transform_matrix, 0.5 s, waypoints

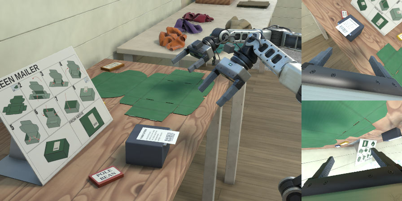R 647 -222 139, 73 49 -47, -56 83 0, 110. L 556 143 165, 64 30 -70, 42 -91 0, 110. Base. Camera 650 1222 612, 8 -91 -40, -100 -9 0
right matrix: -0.391 -0.556 0.733 0.647 -0.261 0.831 0.491 -0.222 -0.883 0.000 -0.470 0.139; gripper: 0.110
left matrix: 0.638 0.422 0.644 0.556 0.299 -0.906 0.298 0.143 0.709 0.002 -0.705 0.165; gripper: 0.110
base: 0.000 0.000 0.000

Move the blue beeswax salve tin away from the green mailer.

right matrix: -0.388 -0.563 0.730 0.647 -0.269 0.826 0.495 -0.224 -0.882 -0.004 -0.472 0.140
left matrix: 0.638 0.422 0.644 0.557 0.299 -0.906 0.298 0.142 0.709 0.002 -0.705 0.165
base: 0.018 -0.001 -0.109
